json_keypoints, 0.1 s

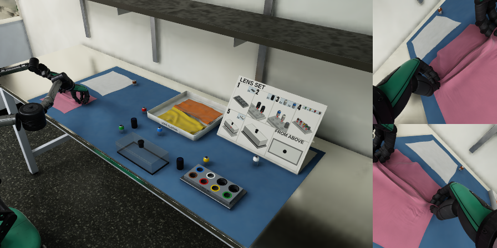R 671 -103 18, 3 5 -100, 98 18 3, 1, tips 16 41 123, 21 56 124, 4 58 125, -12 54 122, -27 56 109. L 673 91 16, 3 -2 -100, -99 17 -3, 0, tips 16 -39 123, 21 -54 125, 4 -54 124, -13 -49 122, -28 -51 109. Base. Camera -100 -1590 906, 62 56 -55, 67 -75 0
{"right": {"points": [668.1, -109.2, 137.8, 660.7, -105.3, 17.6, 681.6, -101.5, 18.3], "thumb": [15.6, 41.1, 122.6], "index": [21.1, 56.5, 124.4], "middle": [4.2, 58.3, 124.8], "ring": [-12.3, 53.7, 121.8], "little": [-27.5, 55.6, 109.2]}, "left": {"points": [669.3, 92.9, 136.4, 663.0, 92.5, 16.1, 682.7, 89.2, 16.8], "thumb": [15.7, -39.0, 123.3], "index": [21.2, -53.6, 125.1], "middle": [4.1, -53.5, 124.2], "ring": [-12.7, -49.2, 121.9], "little": [-28.1, -50.8, 109.1]}, "base": [0.0, 0.0, 0.000]}

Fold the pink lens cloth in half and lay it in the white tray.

{"right": {"points": [668.4, -109.2, 139.3, 661.5, -105.2, 19.2, 681.3, -101.6, 19.8], "thumb": [15.8, 43.9, 121.7], "index": [20.9, 54.5, 123.7], "middle": [4.2, 57.7, 124.6], "ring": [-12.3, 53.6, 121.8], "little": [-27.4, 55.5, 109.2]}, "left": {"points": [670.7, 93.2, 136.8, 664.2, 92.8, 16.5, 684.0, 89.5, 17.1], "thumb": [15.8, -43.9, 121.8], "index": [20.8, -48.6, 123.2], "middle": [4.1, -53.0, 124.0], "ring": [-12.7, -49.1, 121.9], "little": [-28.0, -50.8, 109.1]}, "base": [0.0, 0.2, 0.000]}
